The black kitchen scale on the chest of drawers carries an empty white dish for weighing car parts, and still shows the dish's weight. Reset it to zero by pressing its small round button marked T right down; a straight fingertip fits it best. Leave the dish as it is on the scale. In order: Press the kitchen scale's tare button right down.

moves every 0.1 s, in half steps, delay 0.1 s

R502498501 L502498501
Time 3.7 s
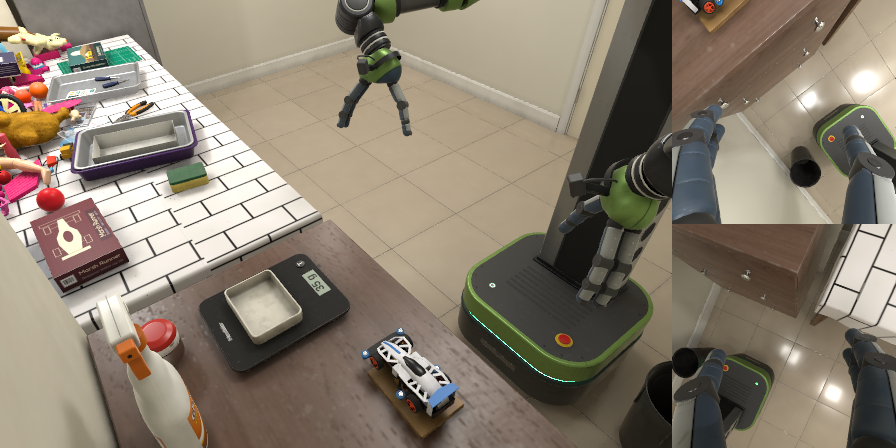C541 R516616464488591461411507545126t500425646i512574647m488574647e589552517 L582617360474596500515504599127t500575645i512426647m488426647e654548405

R494498491501504503500
R480500475500512507500
R462500452498522513500
R448500433498528518500
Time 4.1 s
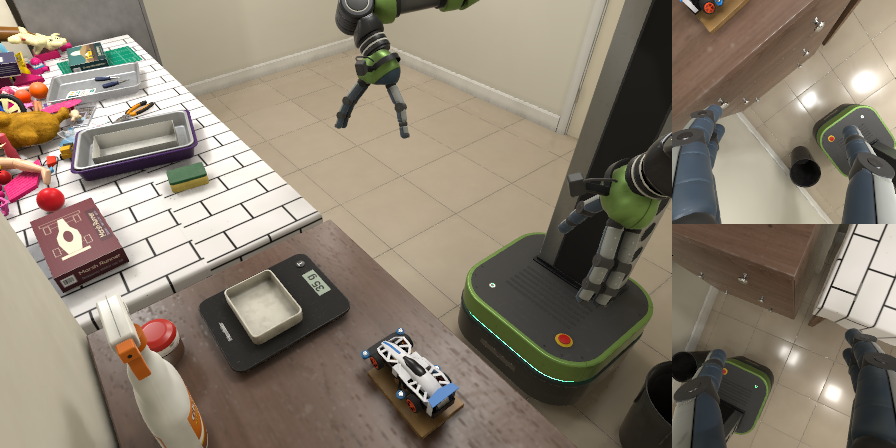C541 R514617462484591462412505548126t500425646i512574647m488574647e589552516 L582617360474597500515504599127t500575645i512426647m488426647e654548405

R440500420497534522500
R436502415496536524500
R434502414496538524500
R433502413496538524500
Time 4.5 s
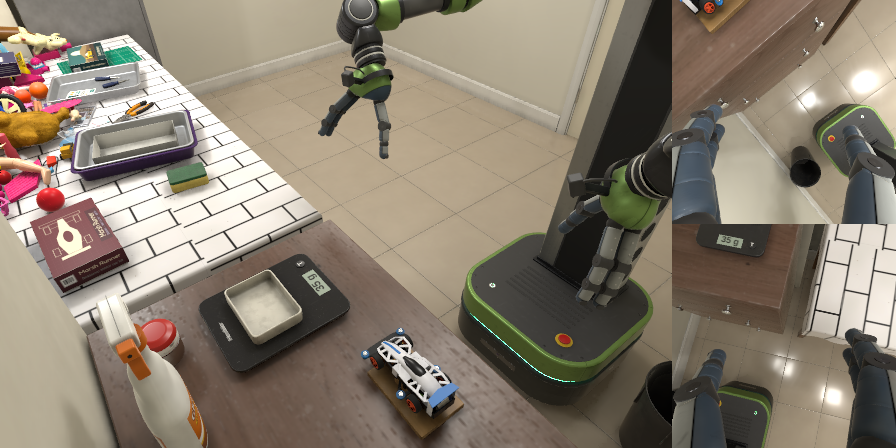C541 R503617449467588465423496564126t500425646i512574647m488574647e587551512 L582617360474597500515504599127t500575645i512426647m488426647e654548405

R433502413498538525500
R433502413497538527500
R435502417496536524500
R440502423497534522500
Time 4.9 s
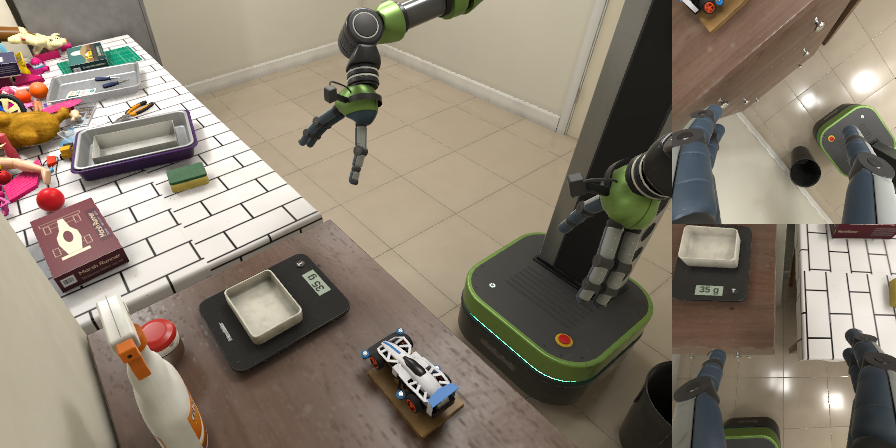C541 R491618434448582474440487579126t500425646i512574647m488574647e583548505 L582617360474597500515504599127t500575645i512426647m488426647e654548405

R450502434497528519500
R462502449497522515500
R476500468498514511500
R488498485498508506500
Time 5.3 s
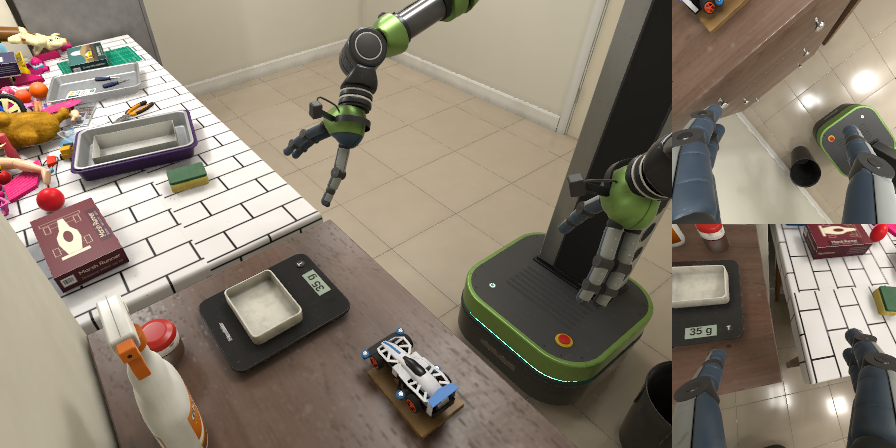C541 R482619423437576482455483588126t500425646i512574647m488574647e576542496 L582617360474597500515504599127t500575645i512426647m488426647e654548405

hold
hold
hold
hold
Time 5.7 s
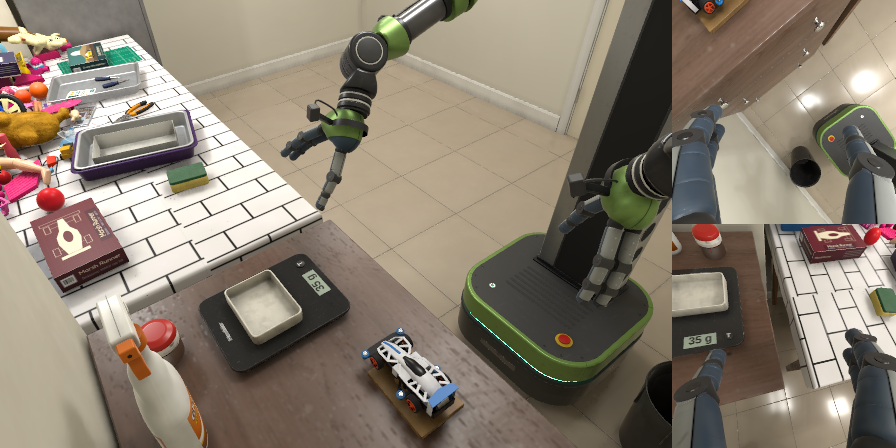C541 R481619422435574483457483589126t500425646i512574647m488574647e575540493 L582617360474597500515504599127t500575645i512426647m488426647e654548405

hold
hold
R503496502
hold
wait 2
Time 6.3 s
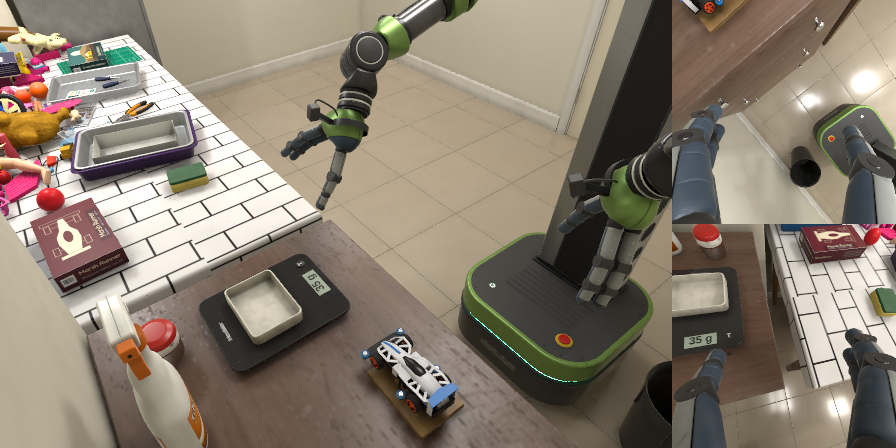C541 R481619422435574483457483589126t500425646i512574647m488574647e575540493 L582617360474597500515504599127t500575645i512426647m488426647e654548405

hold
R502496501 L502500501
Re498504499 L502504501
Re502514501 L502510501e497510498
Re505524503 L502518501e497518498
Re507532504 L502524501e497524498
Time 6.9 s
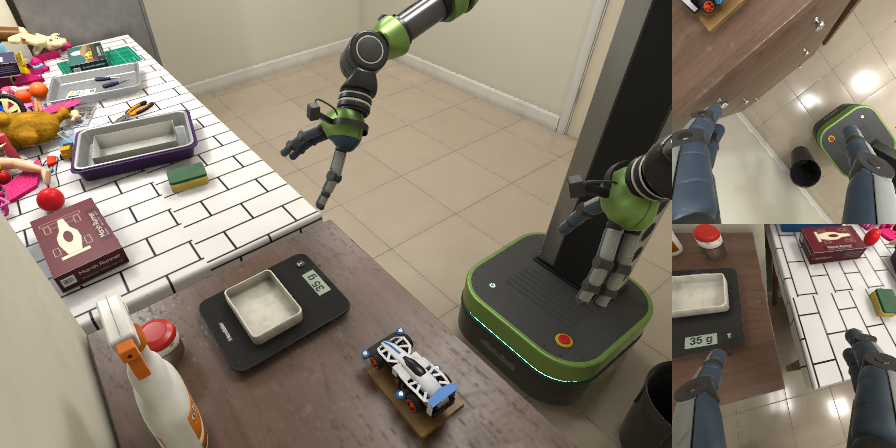C541 R481618422435574483457483589126t500425646i512574647m488574647e575541494 L582617360474597500515504599127t500575645i512426647m488426647e654549405

Re508538505 L501530503e497530498
Re510546507 L501536503e497536498
Re510550507 L501540503e497542498
R501496503e508554505 L502546501e497546498
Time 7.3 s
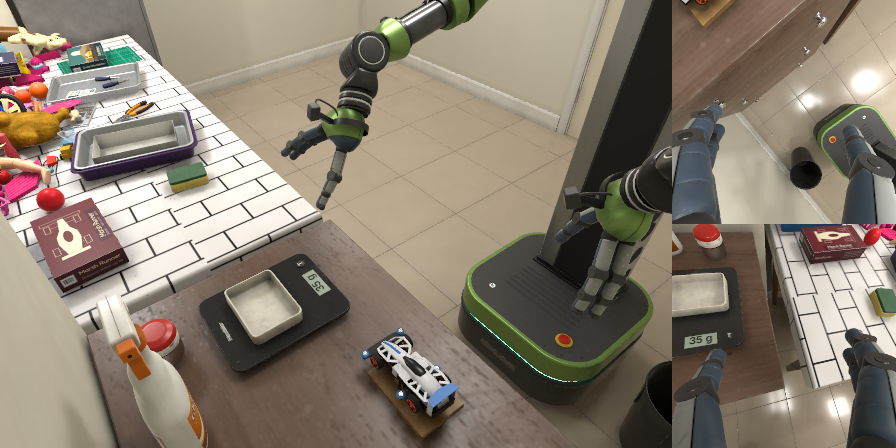C541 R481618422435574483457483589126t500425646i512574647m488574647e577548495 L582622360474597500515504599127t500575645i512426647m488426647e654554405

Re508556505 L502548501e497548498
Re507556504 L502552501e497550498
R502496501e505556503 L502552501e497550498
Re503556502 L502554501e497550498
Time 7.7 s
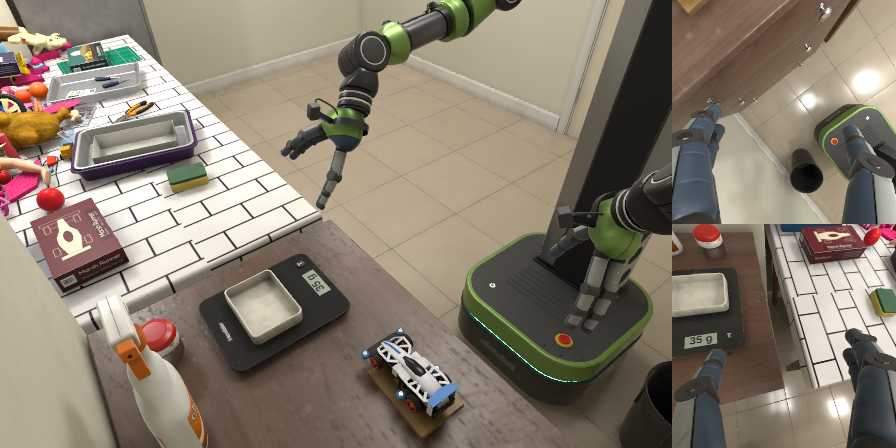C541 R481618422435574483457483589126t500425646i512574647m488574647e579558497 L582631360474597500515504599127t500575645i512426647m488426647e654562405

Re502554501 L502554501e497552498
Re500554500 L502552501e497552498
Re498552499 L502550501e497552498
Re497552498 L502548501e498552499
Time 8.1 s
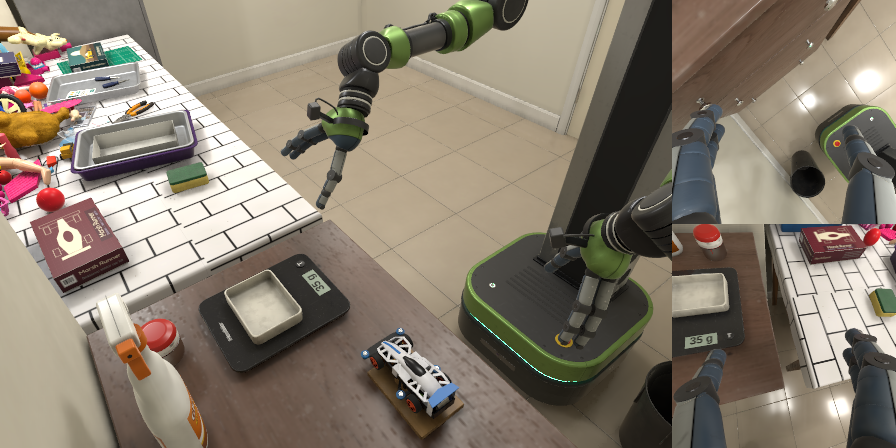C541 R481618422435574483457483589126t500425646i512574647m488574647e580567497 L582640360474597500515504599127t500575645i512426647m488426647e654571405

Re497548498 L501544503e498548499
Re495540497 L501538503e498542499
R502500501e495532497 L501532503e497534498
Re495526497 L502528501e497528498
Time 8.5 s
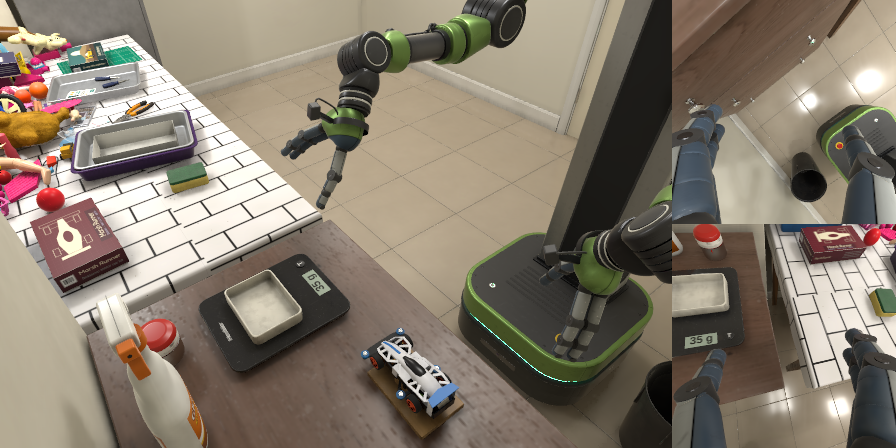C541 R481618422435574483457483589126t500425646i512574647m488574647e580576497 L582648360474597500515504599127t500575645i512426647m488426647e654580405

L502522501e497520498
L502514501e497514498
hold
hold
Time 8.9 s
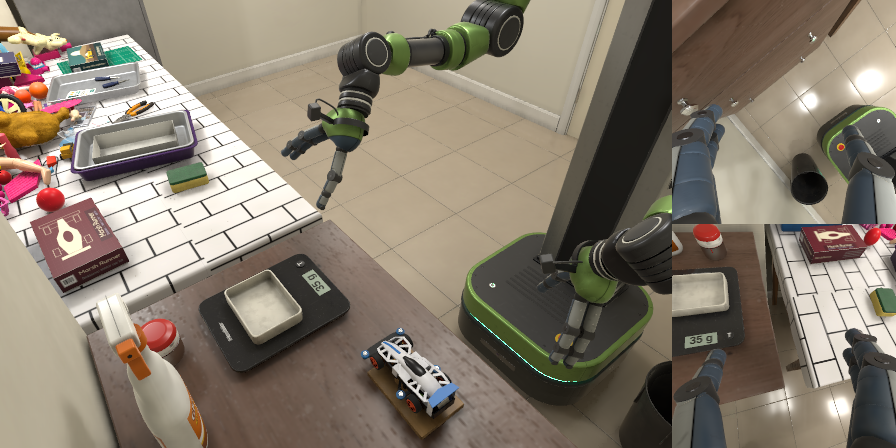C541 R481618422435574483457483589126t500425646i512574647m488574647e580580497 L582652360474597500515504599127t500575645i512426647m488426647e654584405

hold
hold
R488516485500506500500
R474534466500512500500
R463558450500518500500
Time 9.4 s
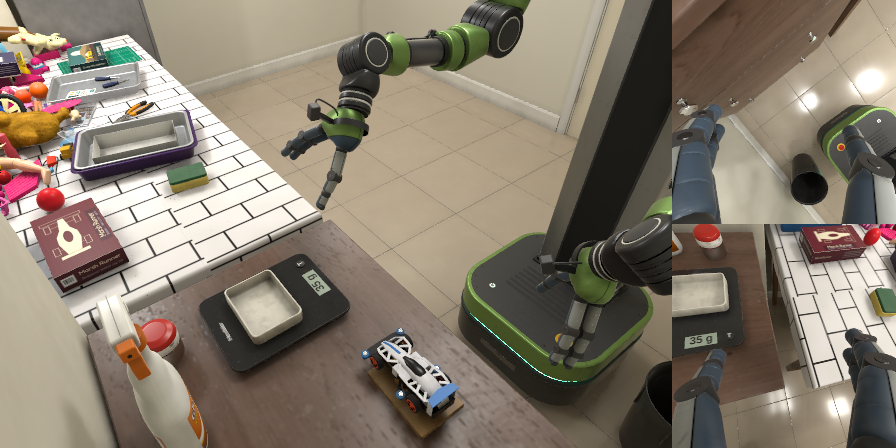C541 R481619421435574484458483589126t500425646i512574647m488574647e580580497 L582653360474597500515504599127t500575645i512426647m488426647e654584405

R461572446500520500500
R470578454500520500500
R481574466500518500500
R492562483
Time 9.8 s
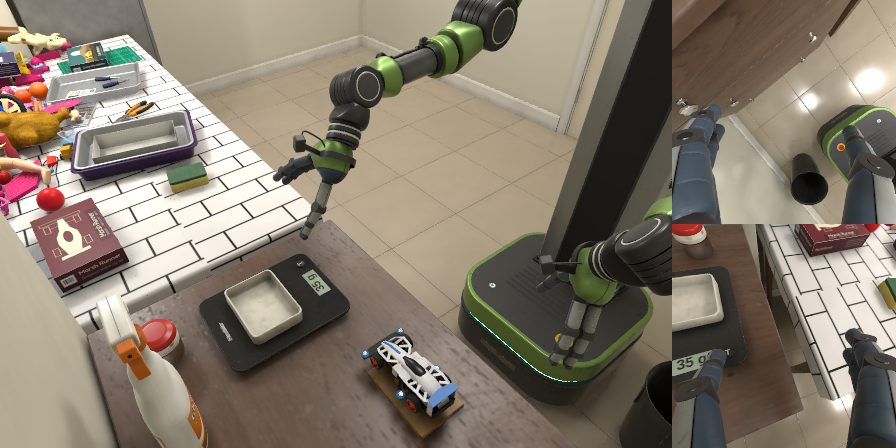C541 R474630413434575491468483593126t500425646i512574647m488574647e573572488 L582653360474597500515504599127t500575645i512426647m488426647e654584405

R497550493
R500540500
R502532501
R502518501
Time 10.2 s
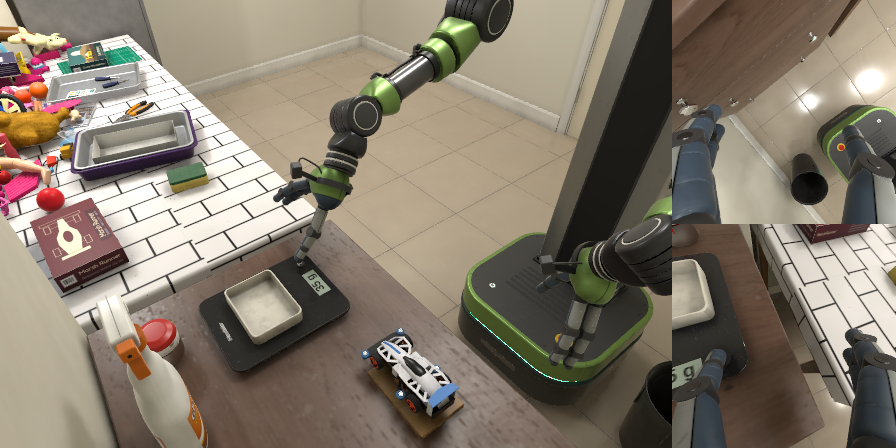C541 R473640410434575494472482594126t500425646i512574647m488574647e568566483 L582653360474597500515504599127t500575645i512426647m488426647e654584405

R503508502
hold
hold
R505484503
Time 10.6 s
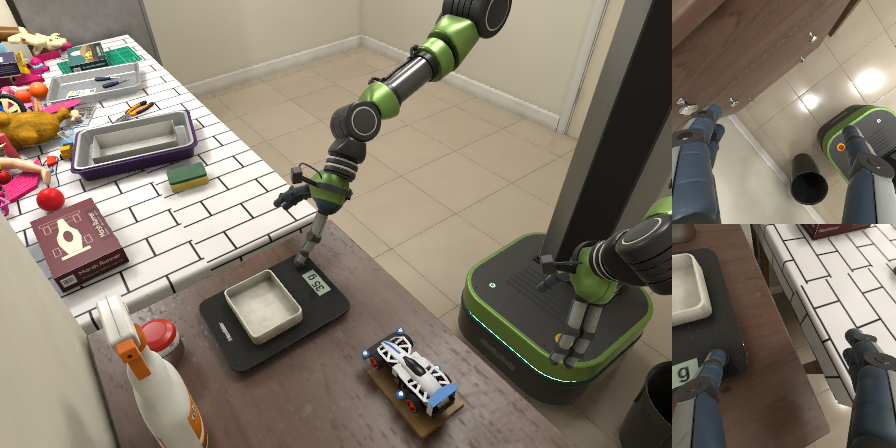C541 R473642410433574493472484595126t500425645i512574647m488574647e567564482 L582653360474597500515504599127t500575645i512426647m488426647e654584405

R507460507
R520430518
R536412533
R554406552
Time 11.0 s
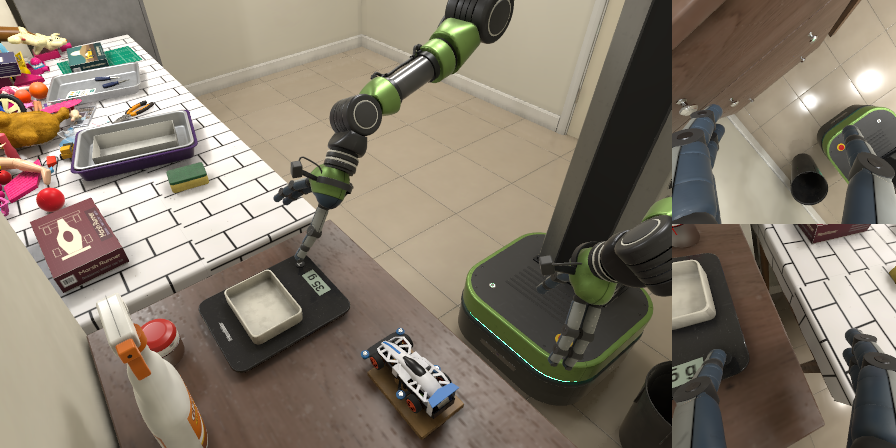C541 R473637411434575494472483595126t500425645i512574647m488574647e570569484 L582653360474597500515504599127t500575645i512426647m488426647e654584405

R567410565
R567426565
R560446558
R540468538
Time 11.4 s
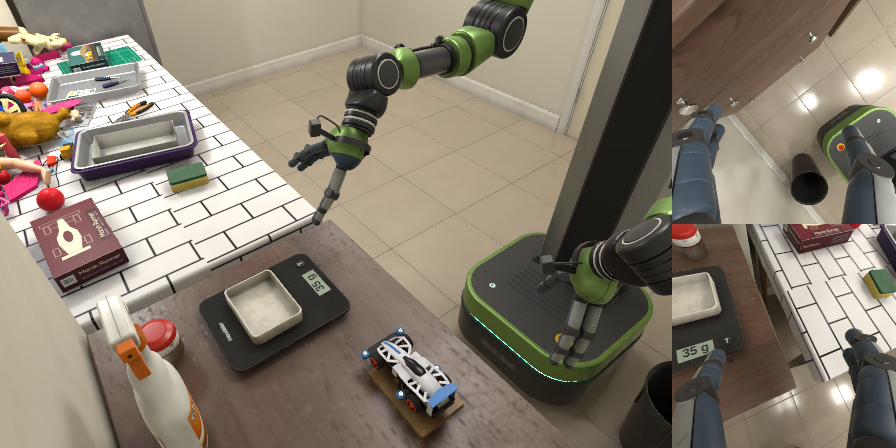C541 R483622420434574494472483594126t500425645i512574647m488574647e582581495 L582653360474597500515504599127t500575645i512426647m488426647e654584405

R522484521
hold
hold
hold
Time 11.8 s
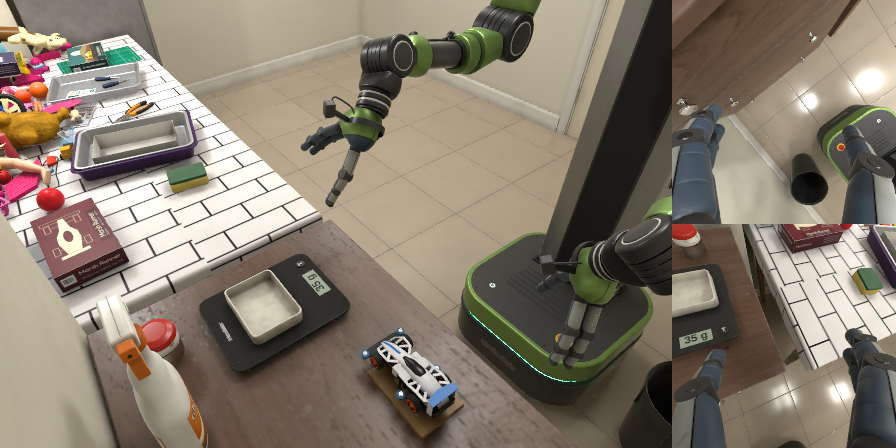C541 R488618425434574494472483594126t500425645i512574647m488574647e587584499 L582653360474597500515504599127t500575645i512426647m488426647e654584405

hold
hold
hold
hold
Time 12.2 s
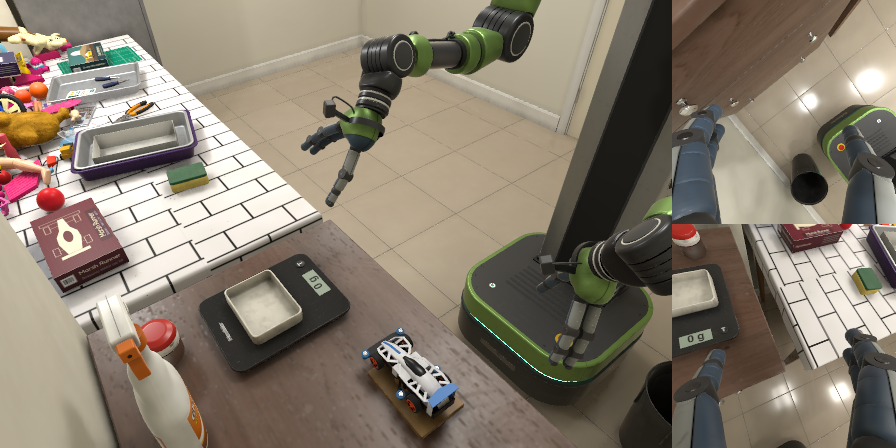C541 R488618425434575494472483594126t500425645i512574647m488574647e587584499 L582653360474597500515504599127t500575645i512426647m488426647e654584405

hold
hold
hold
hold
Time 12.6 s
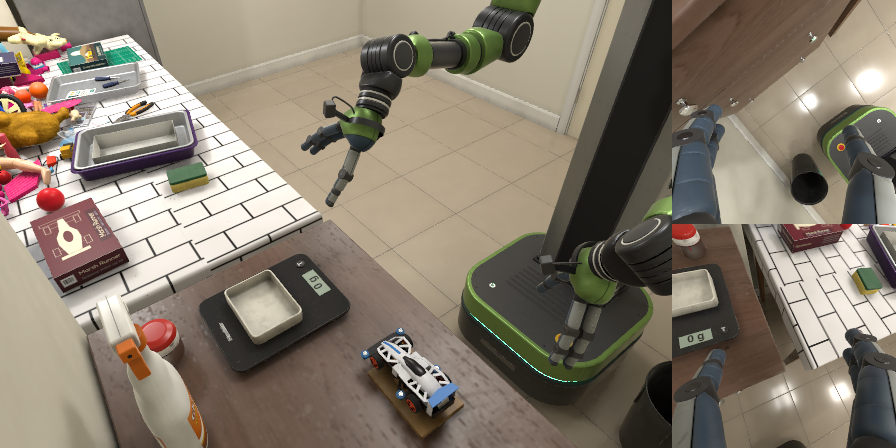C541 R488618425434575494472483594126t500425645i512574647m488574647e587584499 L582653360474597500515504599127t500575645i512426647m488426647e654584405

done
